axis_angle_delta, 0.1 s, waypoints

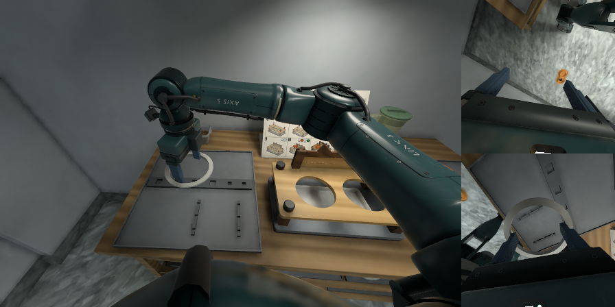R 437 44 207, 0 -1 -100, 90 -44 1, 85. L 238 411 277, 1 0 -100, -98 -18 -1, 110. Base. Head -10 42. Camera 111 -14 534, 73 -12 -67, -17 -99 0

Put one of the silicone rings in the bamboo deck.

right position: 0.0 0.0 -0.1; rotation: -0.20 0.07 -0.98 0.4; gripper: 9.8
left position: 0.1 0.0 0.0
base: -0.3 -1.0 -0.1
head: -0.5 0.0
